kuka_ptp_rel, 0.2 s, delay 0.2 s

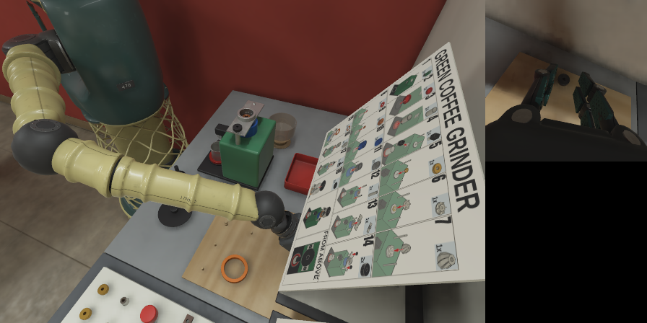R joints 94 4 66 60 -94 -27 25, 1027 226 825, 55 48 -68, 65 -76 0, 41. Torso joints 559. Camera 1130 -86 1491, -56 35 -75, 55 84 -2

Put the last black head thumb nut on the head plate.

PTP_REL {A1 -1.29, A2 -1.53, A3 0.62, A4 -3.25, A5 1.85, A6 -0.03, A7 -2.96}
